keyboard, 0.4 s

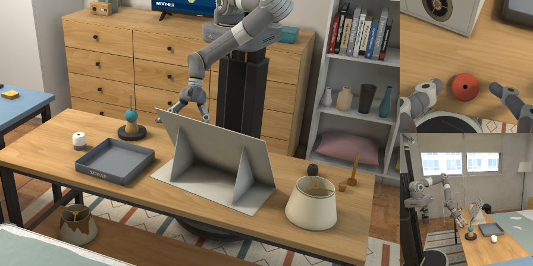R -23 878 1689, -14 87 -47, -97 -3 24, 75, tips 0 -50 176, 30 122 159, 0 48 178, -30 125 157. Base. Camera 940, 1 47 88, 100 -3 0

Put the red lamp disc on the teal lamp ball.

> f21 w1 x9 thumb 0 5 -1 index 0 -1 1 middle 0 -8 -1 ring 0 -1 2
